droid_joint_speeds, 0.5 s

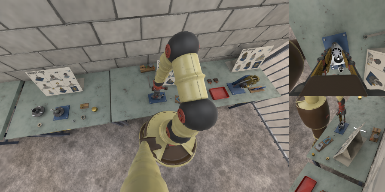R joints -4 12 52 107 -2 9 -77, 408 23 93, 0 -1 -100, 99 -14 0, 39. Torso joints 410. Base. Camera 34 185 1027, 37 -5 -93, -12 -99 0

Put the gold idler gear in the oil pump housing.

[0.00, -0.04, -0.02, 0.03, 0.00, 0.03, 0.00, 0.67, 0.000, 0.000, 0.000, 0.000]
